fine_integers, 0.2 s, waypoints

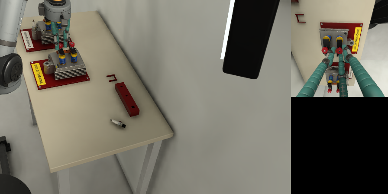R 460 254 1002, 0 0 -100, -72 -69 0, 29. Base. Camera 224 -830 1808, 40 59 -70, 89 -42 15
45991,25376,100205,-28854,12326,13,2909,0,0,0

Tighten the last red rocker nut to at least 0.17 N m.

45995,25350,100212,-30890,5519,27,2913,-2,-13,1
